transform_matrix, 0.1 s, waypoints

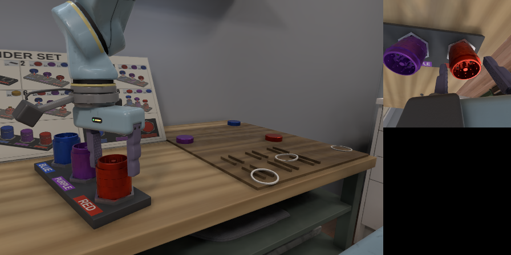R 467 358 69, 0 0 -100, -84 -55 0, 63. Base. Camera 73 430 206, 83 -51 -21, -52 -85 2
matrix: 0.546 -0.838 -0.002 0.467 -0.838 -0.546 -0.005 0.358 0.003 0.004 -1.000 0.069; gripper: 0.063
base: 0.000 0.000 0.000

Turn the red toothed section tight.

matrix: 0.957 -0.291 -0.005 0.450 -0.291 -0.957 -0.002 0.370 -0.004 0.004 -1.000 0.069
base: 0.000 0.000 -0.001
